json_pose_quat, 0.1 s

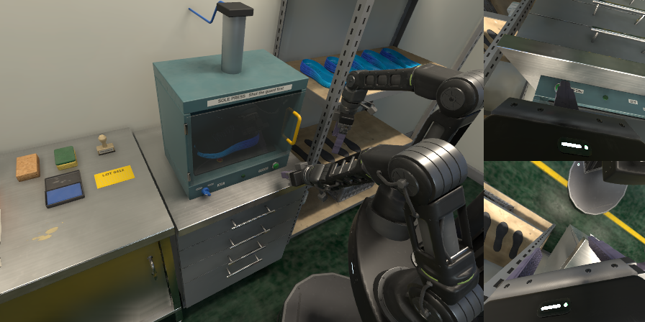R 273 -399 107, 0 0 -100, 0 100 0, 110. L 439 -225 24, 51 -56 -65, 74 67 0, 0. Camera 459 561 740, 14 -74 -66, -96 -26 8
{"right": {"position": [0.273, -0.399, 0.107], "rotation": [0.001, 0.000, -1.000, 0.000], "gripper": 0.110}, "left": {"position": [0.439, -0.225, 0.024], "rotation": [0.381, 0.368, 0.832, -0.168], "gripper": 0.000}}

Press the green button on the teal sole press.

{"left": {"position": [0.442, -0.243, 0.011], "rotation": [0.376, 0.352, 0.842, -0.158]}}
